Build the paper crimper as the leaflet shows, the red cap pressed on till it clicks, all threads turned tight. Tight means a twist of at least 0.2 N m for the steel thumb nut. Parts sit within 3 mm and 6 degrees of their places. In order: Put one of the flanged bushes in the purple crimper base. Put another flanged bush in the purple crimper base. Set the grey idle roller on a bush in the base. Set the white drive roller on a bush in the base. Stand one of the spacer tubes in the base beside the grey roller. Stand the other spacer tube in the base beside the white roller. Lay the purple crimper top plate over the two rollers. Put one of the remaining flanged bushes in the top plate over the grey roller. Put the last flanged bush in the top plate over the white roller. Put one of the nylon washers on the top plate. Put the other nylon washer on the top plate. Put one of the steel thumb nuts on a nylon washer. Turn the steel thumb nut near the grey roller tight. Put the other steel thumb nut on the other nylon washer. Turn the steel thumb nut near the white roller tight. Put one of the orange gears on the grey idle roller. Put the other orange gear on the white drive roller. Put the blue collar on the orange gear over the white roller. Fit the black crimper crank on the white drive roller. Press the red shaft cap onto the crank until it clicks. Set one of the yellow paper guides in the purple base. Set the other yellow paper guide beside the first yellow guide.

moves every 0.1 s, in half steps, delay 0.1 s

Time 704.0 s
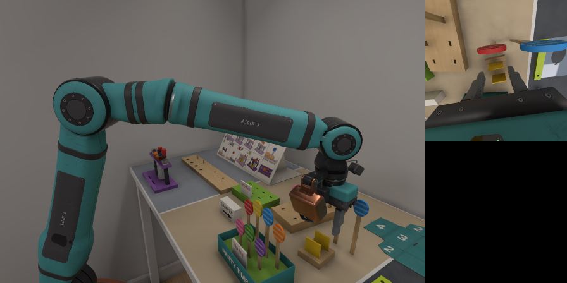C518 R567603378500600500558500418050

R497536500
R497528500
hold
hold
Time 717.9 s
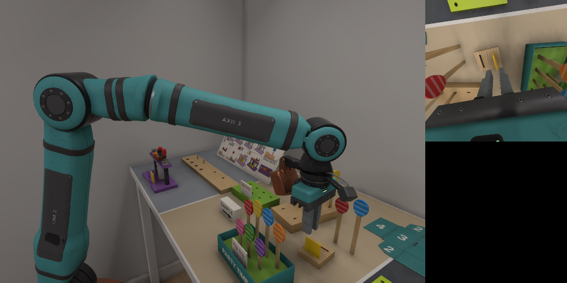C518 R557601374500600500419500442016

R496530499
R497536500
R497534500
R497526500
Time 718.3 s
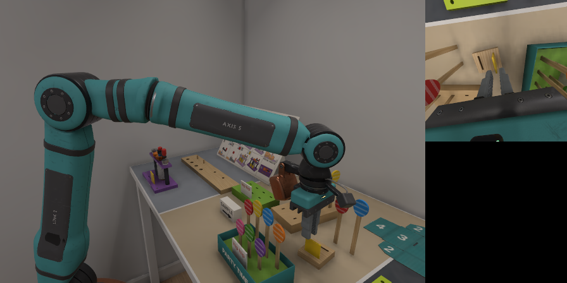C518 R557606374500600500419500442016

R498514499
hold
hold
R497498500500500500484
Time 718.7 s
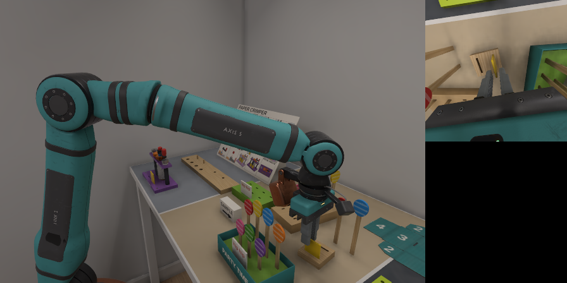C518 R557609374500600500419500442016

hold
hold
hold
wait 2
R497486500
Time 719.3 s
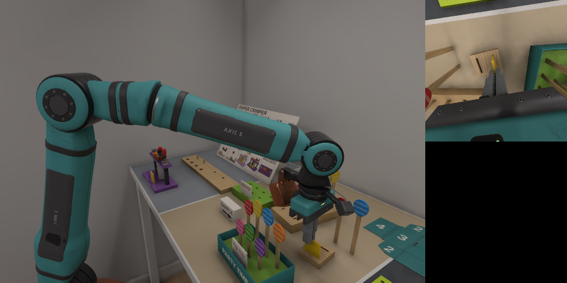C518 R557609374500600500419500442003

R497470500
R497446500
R493426503
R484412508
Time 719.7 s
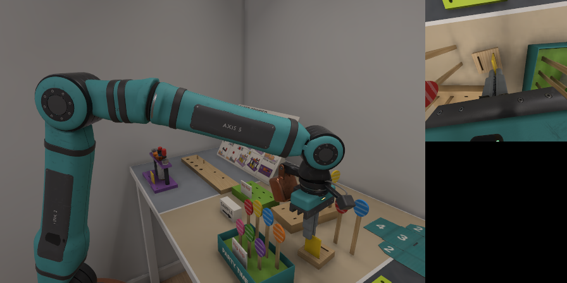C518 R556603375500600500419500442003

R473404517
R456406528
R442414540500502500500
R425424550
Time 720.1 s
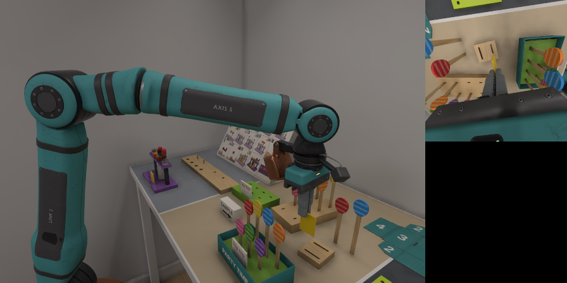C518 R552590377500600500418500442003

R413438561
R397450570500502500500
R385462578
R373474587500502500500
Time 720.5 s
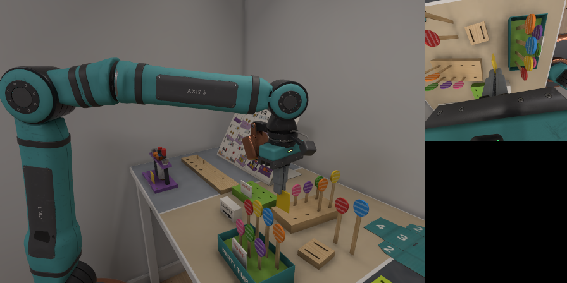C518 R535579389500600499418500443003

R366484592502502501500
R362492595502504501500
R361496594
R361498595502504501500
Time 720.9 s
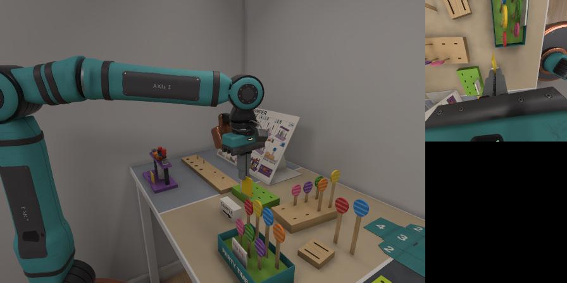C518 R514578405500600499417500445003

R362498596
R362498596502504501500
R360498597
R361498598502504501500
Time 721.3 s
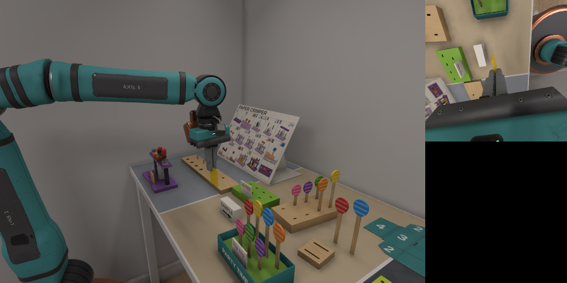C518 R491578421500600499416500446003

R364498598
R366498600502504501500
R367498603
R368498604
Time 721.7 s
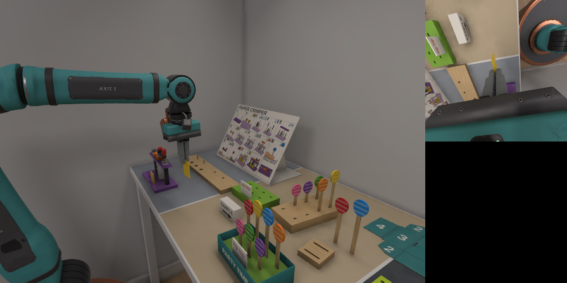C518 R469578437501600499415500448003

R372498607502502501500
R375498609502504501500
R382498611
R388498615
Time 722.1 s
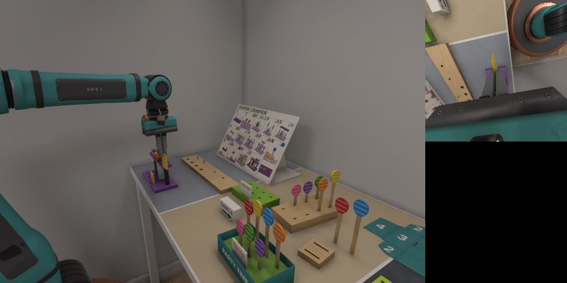C518 R449578455501600499414500449003

R395498619503502502500
R411502622
R428506620503502502500
R444522613502502501500
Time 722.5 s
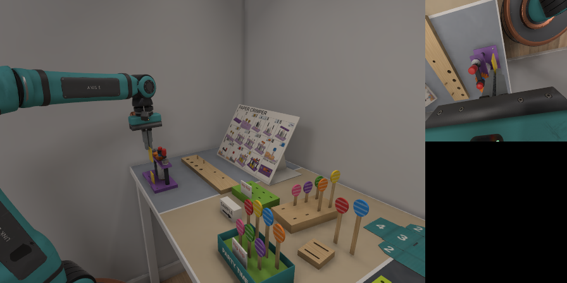C518 R435578472501600499413500450003

R456540601
R466566584502502501500
R474588566502502501500
R483600546
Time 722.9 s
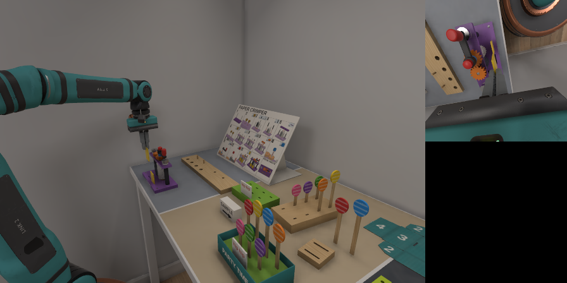C518 R428587489500600500413500451003

R489600528
R494580515
R497556505
R499532502
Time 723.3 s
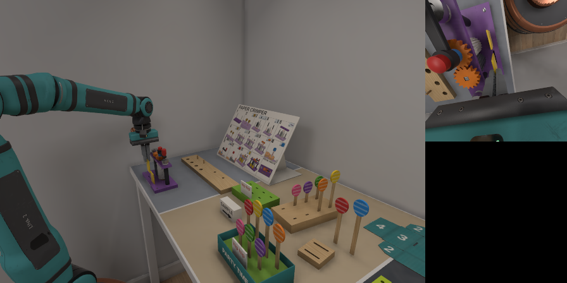C518 R426602493500600500413500452003

R498516499
hold
hold
hold
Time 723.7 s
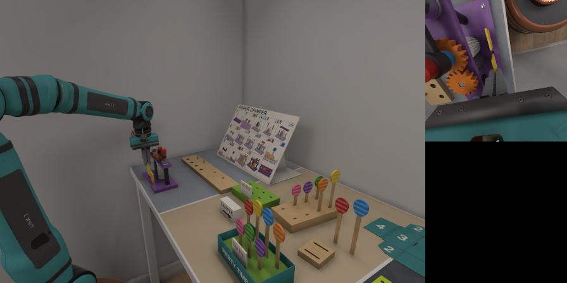C518 R426604493500600500413500452003

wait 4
R501498498
hold
hold
hold
R499506497
R499514497
R499520497
R499522497
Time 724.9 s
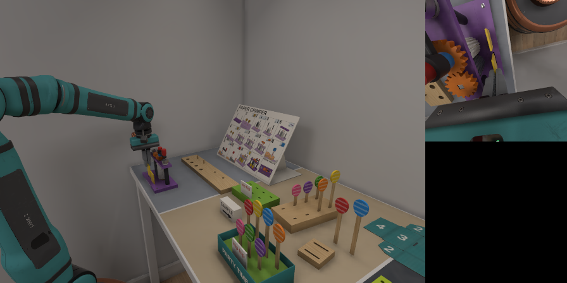C518 R426606493500600500413500452003

R499520497
R499518497
hold
hold
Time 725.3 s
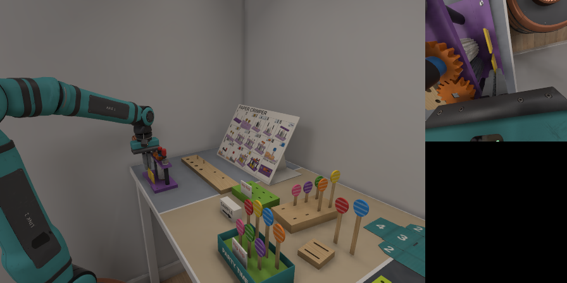C518 R426609493500600500413500452003

hold
hold
R497498498499500502510
hold
R497498498
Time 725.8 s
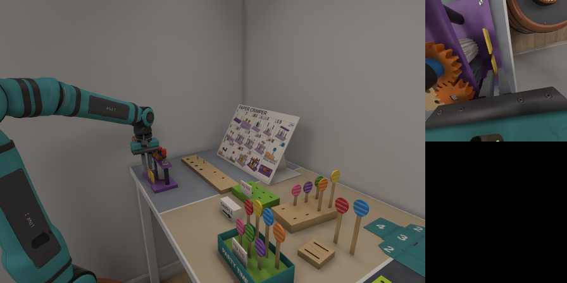C518 R426609492500600500413500452013

hold
hold
hold
R499498497
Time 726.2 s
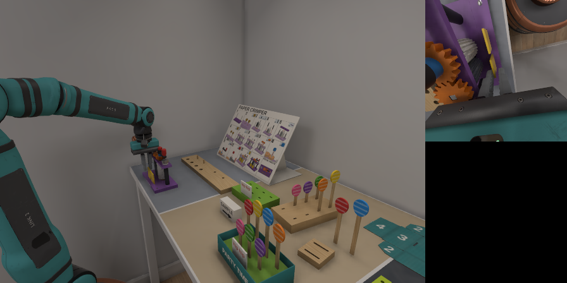C518 R426609492499600500413499452013

hold
hold
R499490497
R498480499
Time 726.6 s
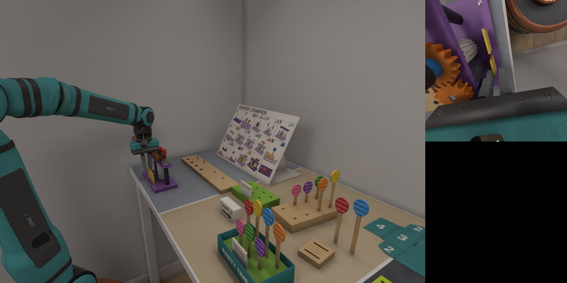C518 R426609492499600500413499452013

R498466499
R498454499
R499440497
R497430496
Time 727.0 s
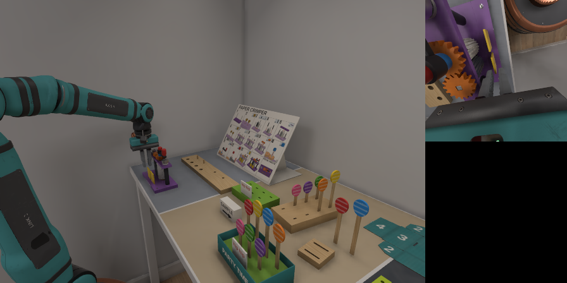C518 R426603492499600500413499452013

R492422493
R486420492
R479420488
R474422485
